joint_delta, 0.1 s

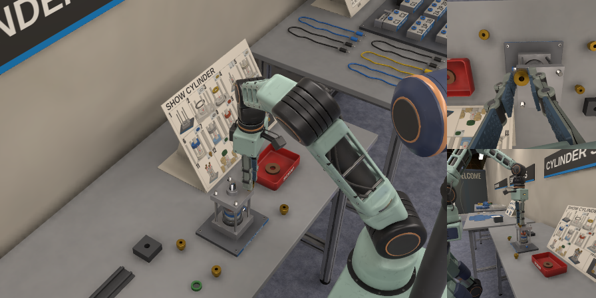R joints -41 32 -68 118 36 55 123, 424 -100 186, -1 -1 -100, -19 98 0, 23. Torso joints 371. Camera -104 858 1289, 40 -62 -67, -85 -53 -1

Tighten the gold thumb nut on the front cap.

R494498498504498493498510
